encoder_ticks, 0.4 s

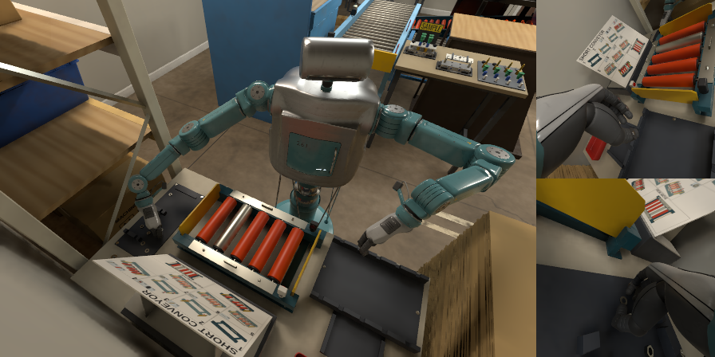R joints 56 51 -48 33 109 -62 -80, 535 -515 -5, 1 1 -100, 77 64 2, 11, tips 17 29 106, 18 65 107, 6 43 74. L joints 102 68 -87 114 93 -58 2, 479 241 247, 0 -1 -100, -71 70 -1, 20, tips 15 -29 125, 21 -64 125, 4 -64 125. Torso joints 306. Base. Camera 897 58 941, -62 -20 -76, -31 95 1
2686,2627,1502,2420,3288,1347,1137,11,17,29,106,18,65,107,6,43,74,3205,2820,1059,3351,3109,1383,2076,20,15,-29,125,21,-64,125,4,-64,125,306,0,0,2048

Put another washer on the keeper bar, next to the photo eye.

2687,2624,1502,2414,3288,1347,1133,3,17,34,106,18,59,107,6,43,74,3205,2819,1059,3350,3109,1383,2076,20,15,-29,124,21,-64,125,4,-64,125,306,0,0,2048
